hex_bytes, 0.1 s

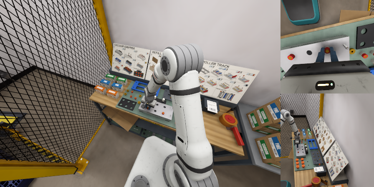R 67 716 406, 0 100 0, -88 0 47, 18. Base. Camera 1573, 0 79 62, 100 0 0

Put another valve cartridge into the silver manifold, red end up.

7FE803805800800800FF8800800800
